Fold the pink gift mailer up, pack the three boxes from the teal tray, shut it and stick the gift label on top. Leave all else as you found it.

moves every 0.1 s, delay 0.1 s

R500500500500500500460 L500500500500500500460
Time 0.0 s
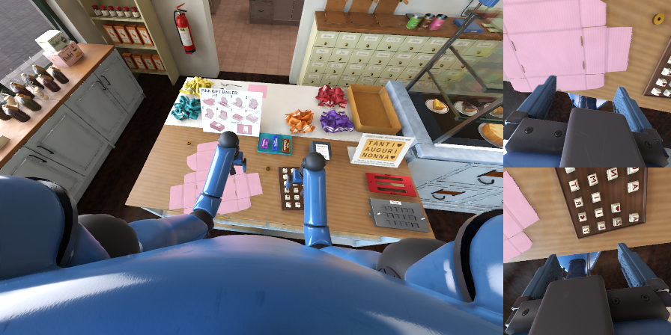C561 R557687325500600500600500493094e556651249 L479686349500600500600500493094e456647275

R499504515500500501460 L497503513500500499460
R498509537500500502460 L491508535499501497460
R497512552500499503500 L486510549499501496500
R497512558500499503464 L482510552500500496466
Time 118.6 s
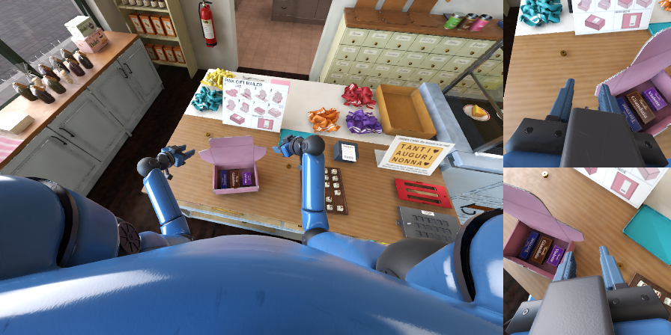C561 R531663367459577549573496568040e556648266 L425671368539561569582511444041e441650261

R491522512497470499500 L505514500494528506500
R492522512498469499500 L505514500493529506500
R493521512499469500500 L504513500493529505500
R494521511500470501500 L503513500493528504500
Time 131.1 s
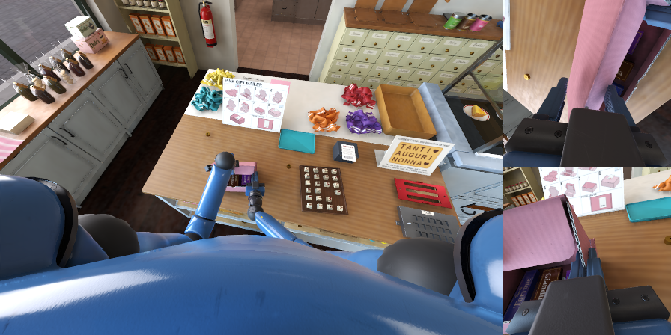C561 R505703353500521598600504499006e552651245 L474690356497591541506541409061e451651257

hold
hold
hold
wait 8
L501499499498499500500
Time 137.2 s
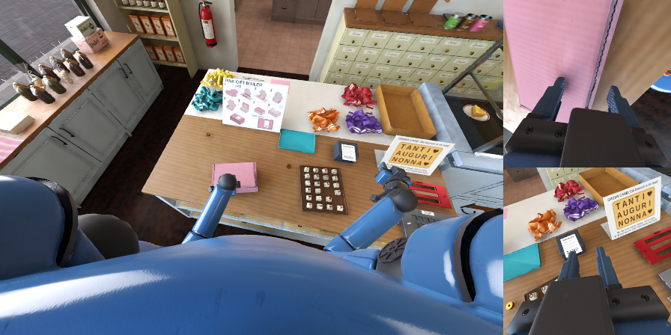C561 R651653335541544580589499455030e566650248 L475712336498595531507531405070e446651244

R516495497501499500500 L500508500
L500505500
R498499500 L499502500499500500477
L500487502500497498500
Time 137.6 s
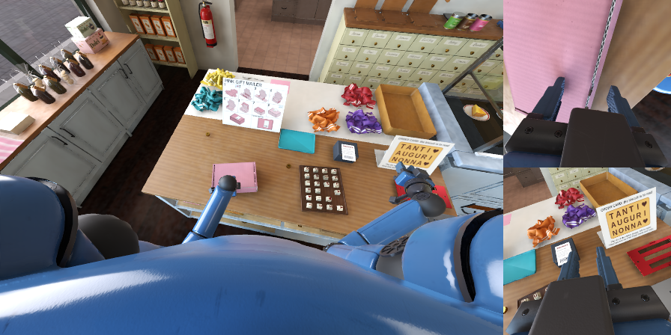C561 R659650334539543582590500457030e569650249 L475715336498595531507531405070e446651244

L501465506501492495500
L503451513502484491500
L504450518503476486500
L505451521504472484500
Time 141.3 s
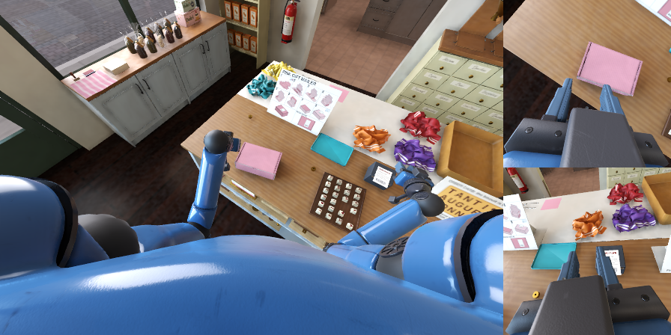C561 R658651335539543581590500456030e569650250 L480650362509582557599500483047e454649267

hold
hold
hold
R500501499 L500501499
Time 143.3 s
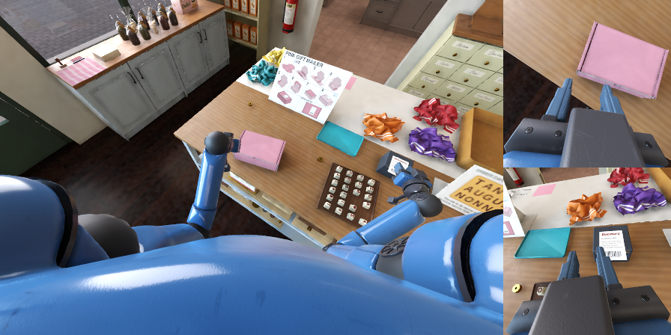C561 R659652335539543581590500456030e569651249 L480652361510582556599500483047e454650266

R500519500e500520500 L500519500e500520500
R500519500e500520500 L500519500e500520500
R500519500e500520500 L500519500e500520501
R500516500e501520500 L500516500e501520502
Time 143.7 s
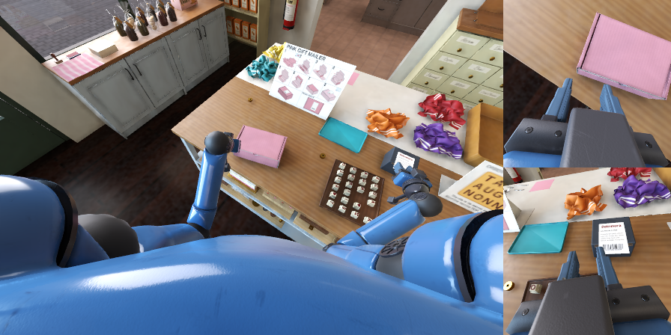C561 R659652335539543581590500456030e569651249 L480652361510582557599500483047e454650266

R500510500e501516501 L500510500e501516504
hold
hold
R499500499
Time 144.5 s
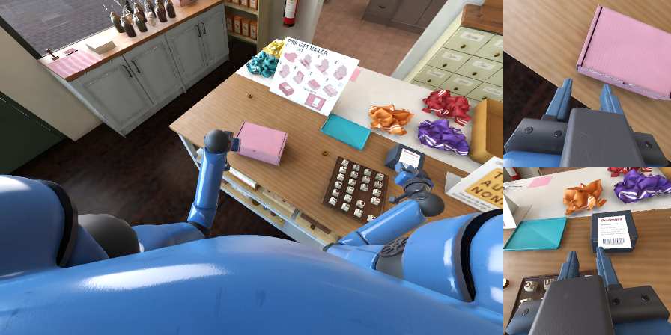C561 R658651334539543581590500457030e569650249 L480651361510582556598501483047e454649267

R510501501512501524500 L508500519495527512500
R513500501515501529500 L510500525494534515500
R513500501516501530500 L510499525494535515500
R513500501516501530500 L510499524494535514500
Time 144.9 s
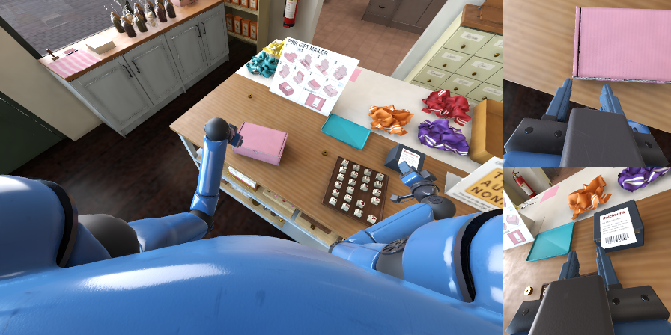C561 R663651335526539589582539459030e578648251 L483651370515588545582514444047e457644283

R512499500516501530500 L508498523494535514500
R512498500516501529500 L507498523495535514500
R513497500515501529500 L507498524495535514500
R514498500515500530500 L507498524494535514500
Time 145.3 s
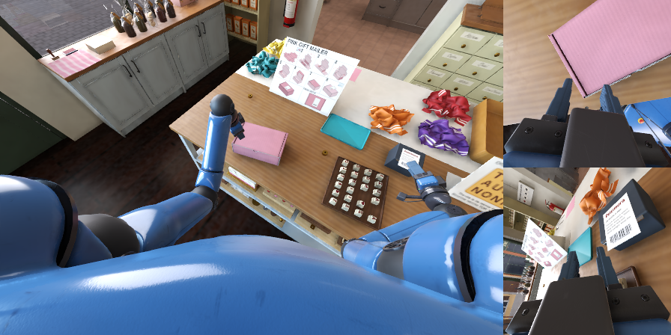C561 R668650335513524596553580473030e587645252 L487650381515595528537521409047e462634300

R514498500516500530500 L507498524494535514500
R515498499516501530500 L507498523495535514500
R514498498515501528500 L506497522496534513500
R509498499509501518500 L503498514497522509500
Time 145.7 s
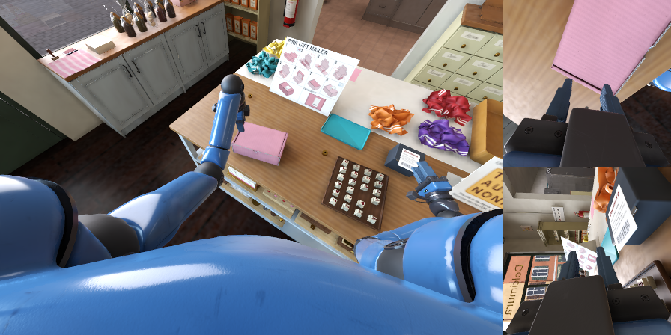C561 R675649335507505600510599495030e595641253 L490649391505599513481514403047e467620314

L501499505
hold
hold
hold
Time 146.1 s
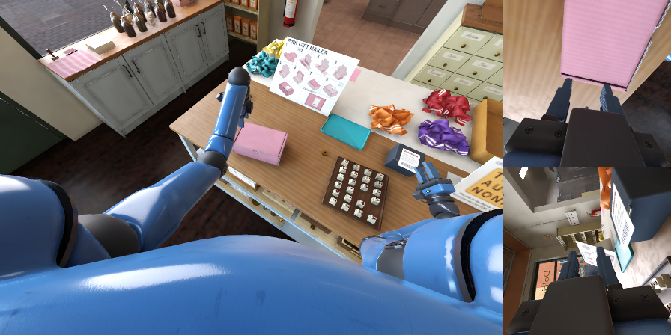C561 R676649335507500600500600500030e596641253 L491649394502599511468510406047e468618316

hold
hold
R500500501
R499500501 L499500500
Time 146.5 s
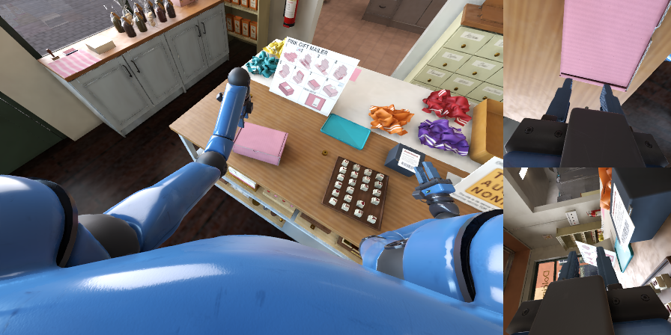C561 R676649335507500600500600500030e596641253 L491649394502599511468511406047e468618316

hold
hold
hold
R500516498
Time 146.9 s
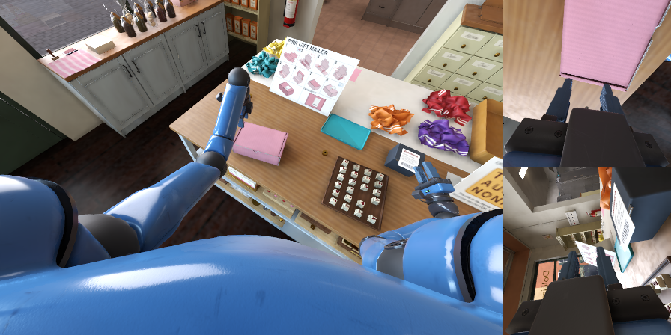C561 R676650335507500600500600500030e596641253 L491649394502599511468511406047e468618316

R500532498 L500499500
R500536499501500500500
R500532501
R500522507
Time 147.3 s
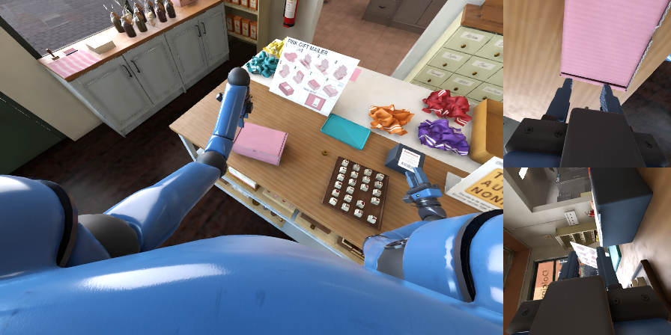C561 R676664335507499600500600501030e599639254 L491649394502599511468511406047e468618316

R501510514
R501503518
R501501517
R500500510
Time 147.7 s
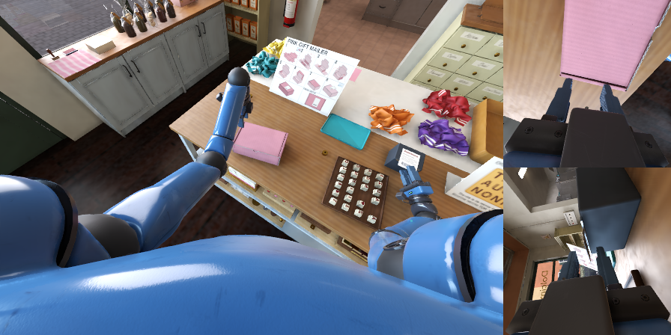C561 R677667342507499600500600501030e603636258 L491649394502599511468511406047e468618316

hold
hold
R501499499500500500470
hold
R500500500
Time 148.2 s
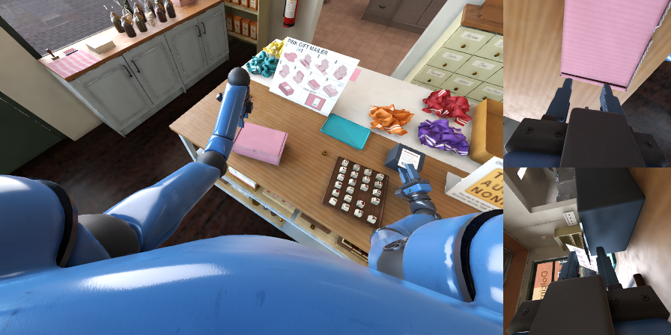C561 R677666343507499600500600501030e604635259 L491649394502599511468511406047e468618316

hold
hold
hold
hold
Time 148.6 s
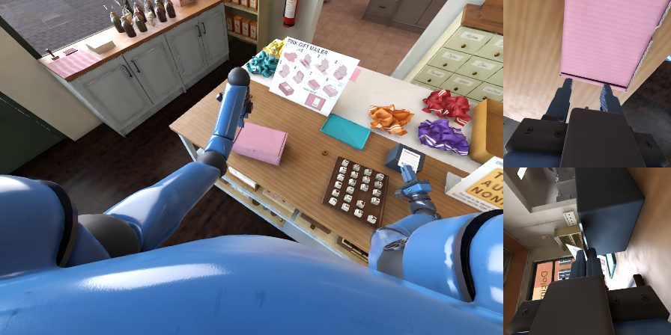C561 R677667343507500600500600500000e604636259 L491649394502599511468511406047e468618316

hold
R500499500499500501500
R500495500496500503500
R500491500493500505500
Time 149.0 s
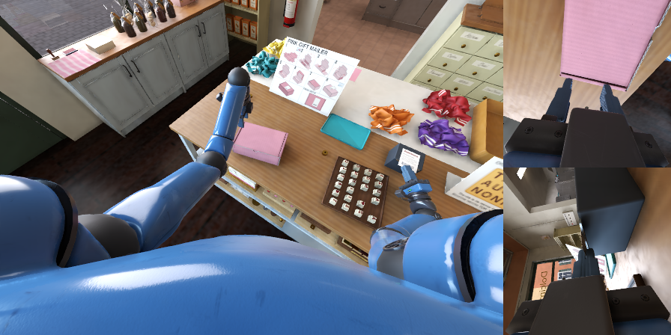C561 R677666343507501600499600499000e602636258 L491649394502599511468511406047e468618316

R500490500493500505500
R499489499494500505500
R499482499496500503500
R500475499498500502500
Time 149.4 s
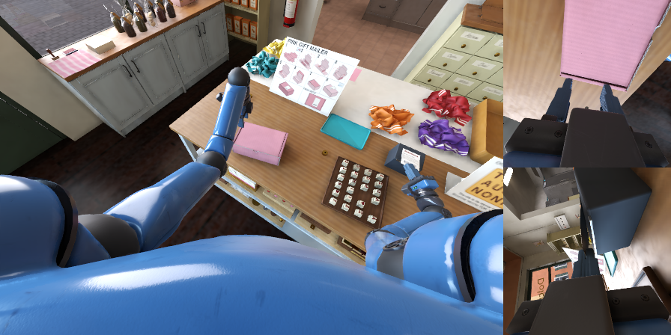C561 R677661343507512599492599489000e599639257 L491649394502599511468511406047e468618316

R500471500
R500471500500500500500
R500481500
hold
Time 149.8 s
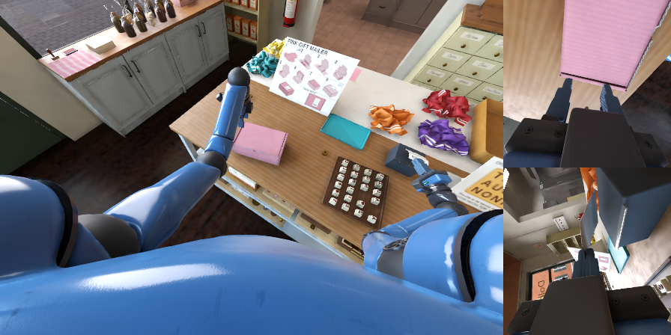C561 R677649343507513599491599487000e598639257 L491649394502599511468511406047e468618316

hold
R500500500
R496500501
R476500505
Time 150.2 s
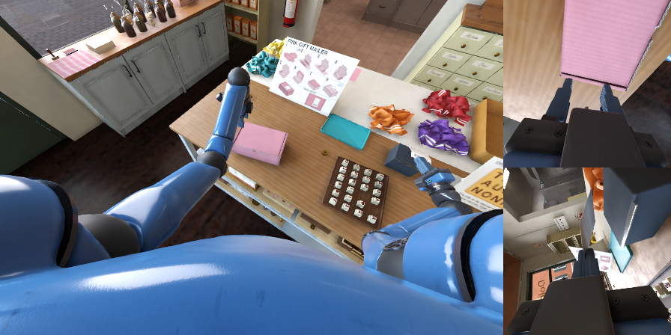C561 R677649343507513599491599487000e597640257 L491649394502599511468511406047e468618316

R454499510500499499500
R444498512499499499500
R444498511
R444499511499499500500
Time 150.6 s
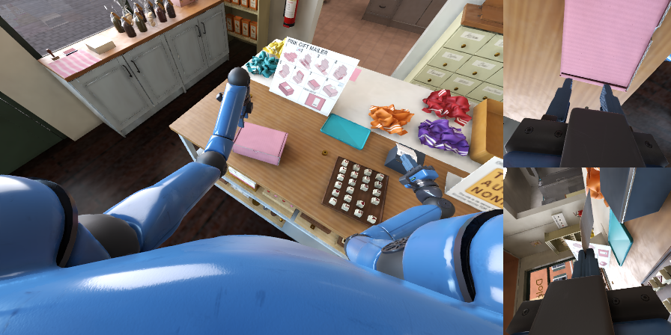C561 R657649347506514599492599486000e579647253 L491649394502599511468511406047e468618316

R444499511
R445498511499499500500
R445498511
R445498511499499501500
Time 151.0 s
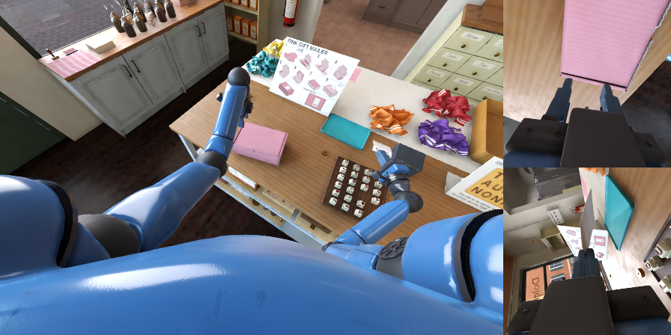C561 R629648353505516598492598484000e563651247 L491649394501599511468511406047e468618316

R445498510498499501500
R445498510498499500500
R444499510499498500500
R444499509499497500500
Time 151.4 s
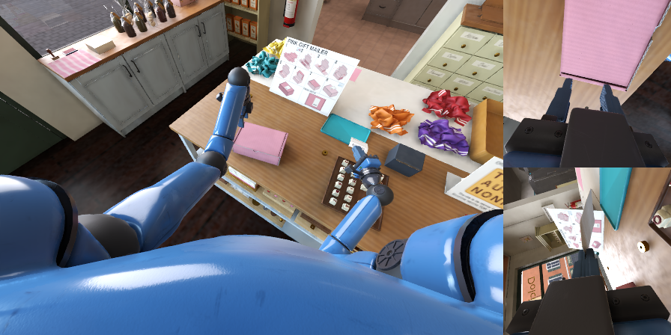C561 R608648357505519598492598481000e553651238 L491649394502599511468511406047e468618316

R444498509499497500500
R444498509499497500500
R444499509500496500500
R444499510501496500500
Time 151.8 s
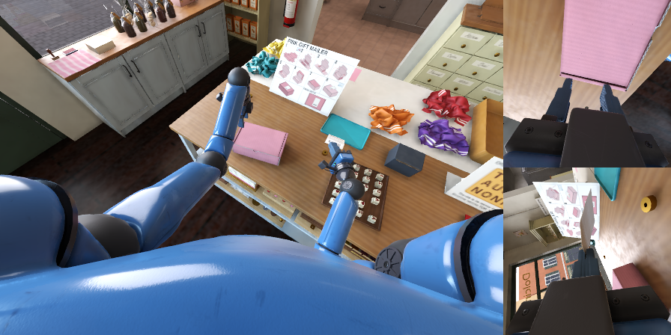C561 R583647361501521598493598479000e552650231 L491649394502599511468511406047e468618316

R443499509501495501500
R443499509501495501500
R444499509501495500500
R443499509502494500500
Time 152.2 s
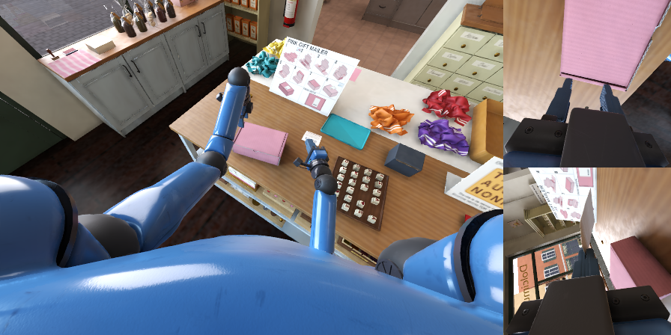C561 R557647365494519598493598481000e555650229 L491649394502599511468511406047e468618316

R443499509502494500500
R443500509502495500500
R444499509503495500500
R446500509503496500500
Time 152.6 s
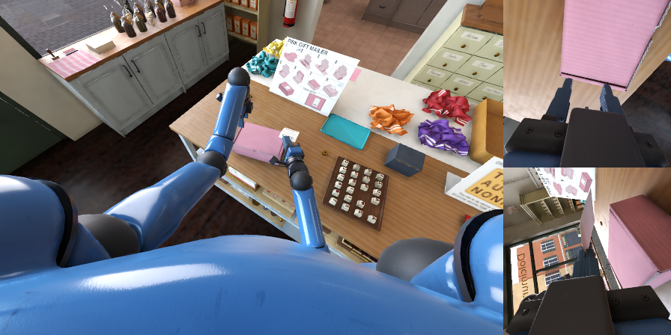C561 R529646369486515598495599484000e557651236 L491649394502599511468511406047e468618316

R451500508503497500500
R459504506503497500500
R468509504502497500500
R482518502
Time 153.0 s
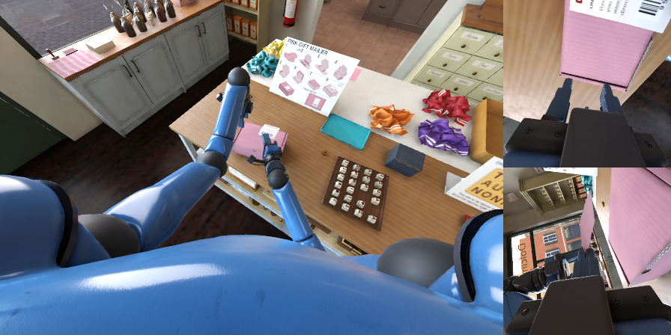C561 R510648372482510598496599489000e555651243 L491649394502599511468511406047e468618316

R494525500 L504501499
R499524498 L521509493498501500500
R500519497 L540518487496501500500
R499517496 L549521484496501500500
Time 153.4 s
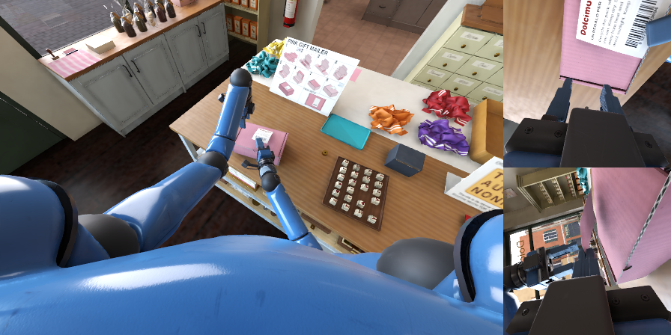C561 R509657372482510598496599489000e555651243 L497652392502600508467508406047e473618315

R499516495 L547521485496501501500
R499510497 L534522489
L520523493499500500500
L508521497499500499500
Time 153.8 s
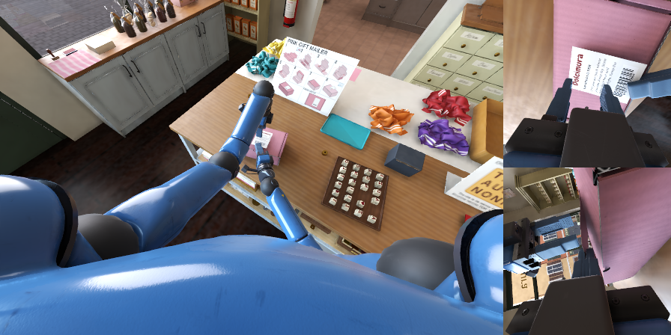C561 R508662371481510598496599489000e555651242 L514662386500600504466504406047e480616313

L502516499
L500512500
hold
hold
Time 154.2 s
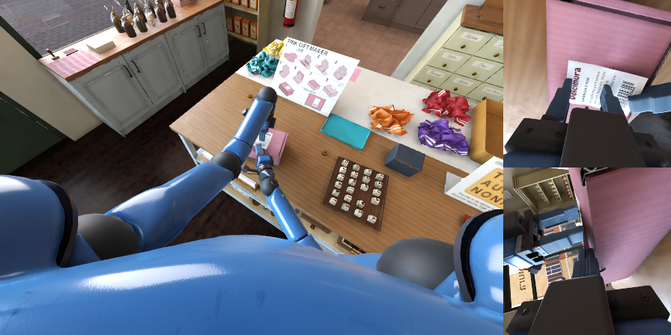C561 R508664371482512598496599487001e555651243 L516665387501600502466502406047e481615314

R500492500503500500517
R500491500
R500490501
R500489501
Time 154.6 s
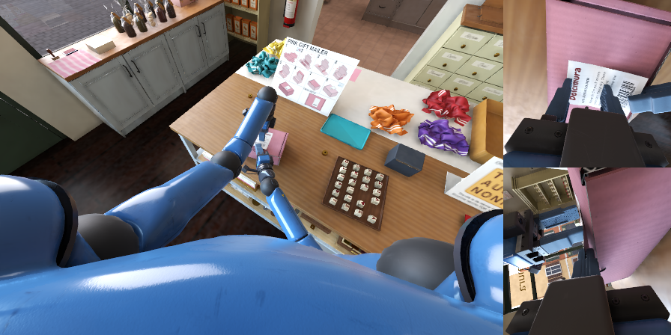C561 R508664371482513597495599486001e555651242 L516665386500600501466502406048e481615314

R500488500
R500496498 L499506500
R499499493
R498500486
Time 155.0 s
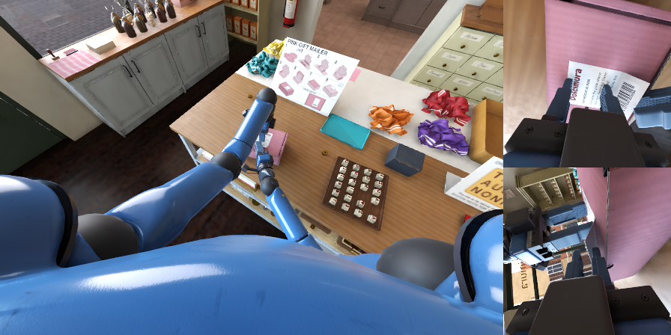C561 R508660370482510598496599489018e556651241 L516666387501600503466503406047e480616314

R497500482
R498499481500500500532
R502497481500501500500
R508494481500502500500 L499505500
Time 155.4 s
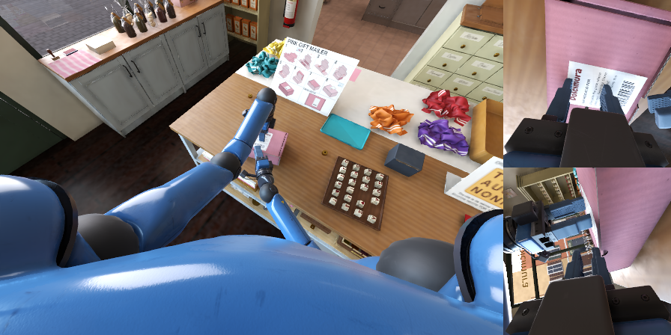C561 R507660362482510598496599489018e560651235 L516666387501600503466503406047e480616314

R520488481500504500500 L499499500
R531483481500506500500 L499493498
R535481481500508500500 L496492490
R533482482500507500500 L493497481
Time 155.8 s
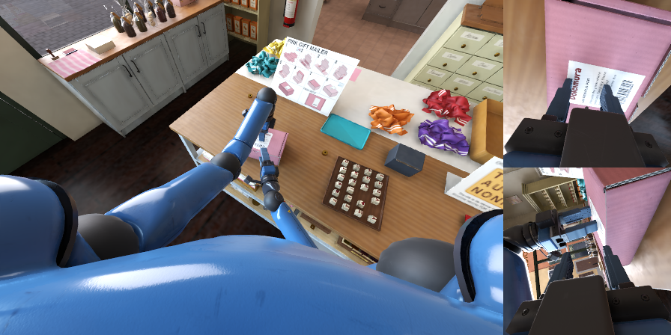C561 R517654352489511599495599489050e566649224 L515665385501600503466503406047e479618311

R521488488501504500500 L494506485
R507495496501502500500 L498512495
L500510500
L500505501
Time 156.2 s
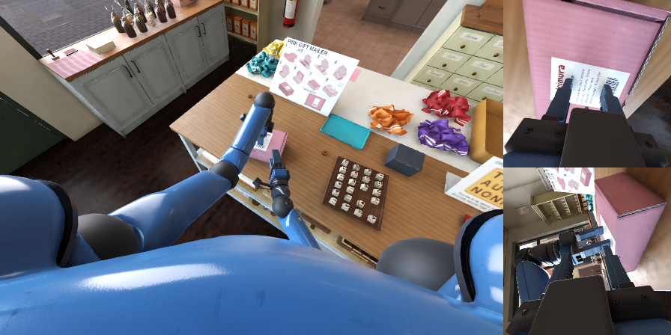C561 R525650349494510599494599490050e568648221 L514667381501600503466503406047e478622309

L500499501
L499493499
L497492491
L494498483
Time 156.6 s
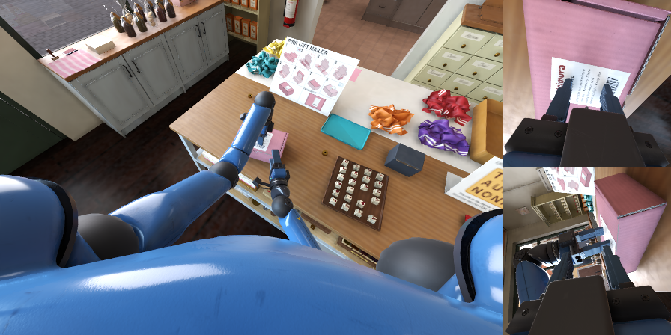C561 R525650348494510599494599490050e567648220 L513665379501600503466503406047e477623307

L495506487
L498512496
L500509500
L500503501
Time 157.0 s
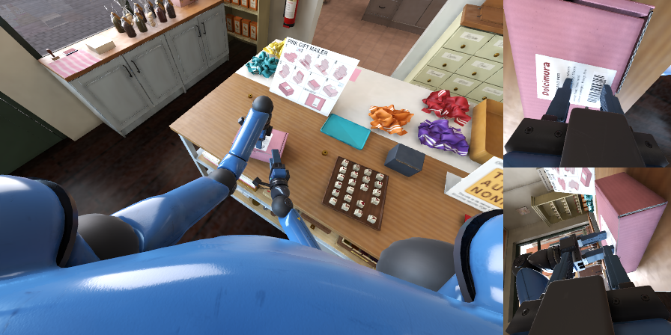C561 R525650349494510599494599490050e568648221 L512667376501600503466503406047e476626305

L498488502501500500500
L493471503503499499500
L480467505505497497500
L468475508506495497500
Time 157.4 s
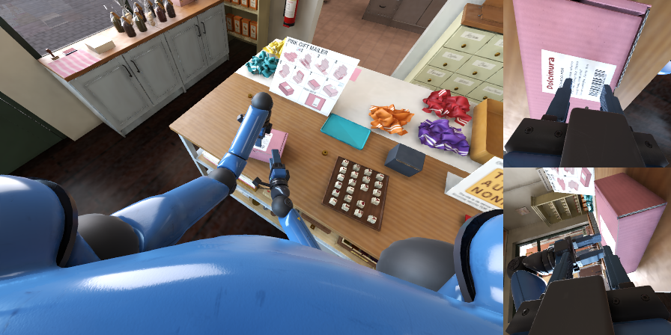C561 R524650348494510599494599490050e567648220 L509659376502600506467506406047e474627304

L462482510507495497500
L460484512507495497500
L460485512507495497500
L460484511507494497500
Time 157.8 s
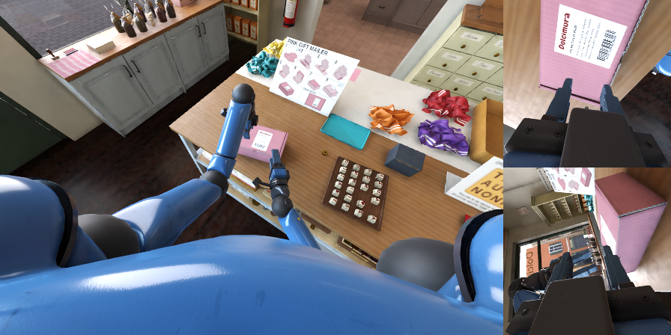C561 R525650348494510599494599490050e568648221 L493650381507598517476518405047e466630304

L461484511506494498500
L463485510505495498500
R500500500 L477491506
L493498502501499500500
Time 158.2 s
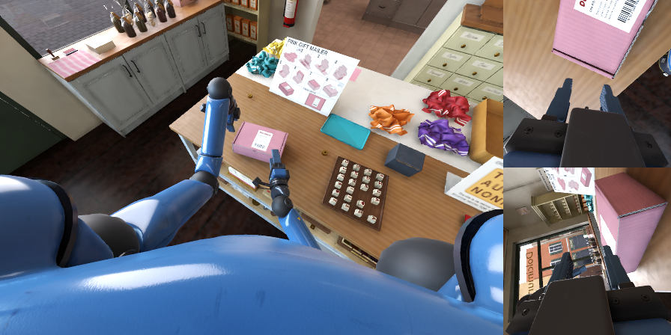C561 R525650348494510599494599490050e568648221 L476644386509596526484527405047e459631305

hold
hold
hold
hold
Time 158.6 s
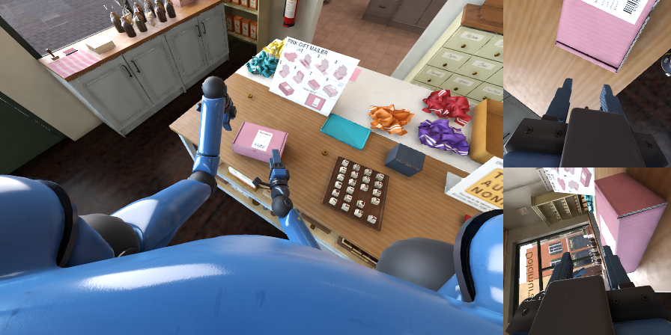C561 R524650348494510599494599490050e567648221 L476644386508596526484527405047e458631304

hold
R499499499
hold
hold
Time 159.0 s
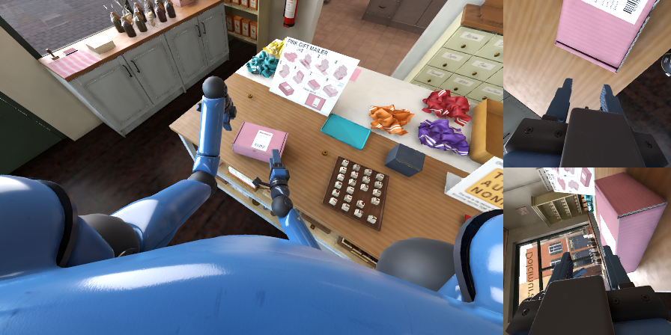C561 R524650348495510599494599490050e568648221 L476644386508596526484527405047e459631304

hold
hold
hold
hold
